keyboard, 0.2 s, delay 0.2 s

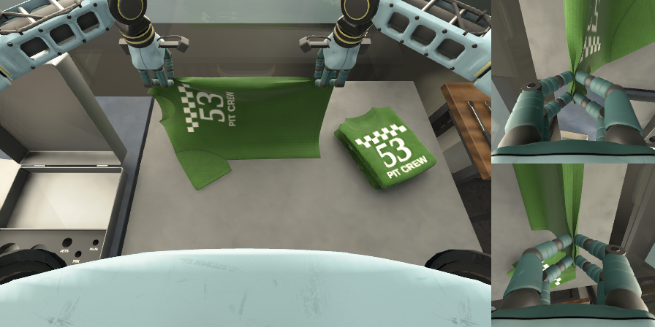R 202 446 453, 0 99 16, -1 -16 99, 1, tips 18 -9 129, 19 8 129, -19 9 129, -19 -8 129. L -209 446 453, 0 99 16, 0 16 -99, 0, tips 19 10 128, 19 -6 128, -19 -8 128, -19 8 128. Base. Head 0 64. Camera 658, 0 90 43, 100 0 0

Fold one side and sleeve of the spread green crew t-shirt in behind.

R> d2 r23 w9 i2 x1 L> d2 r23 w8 i2 x1
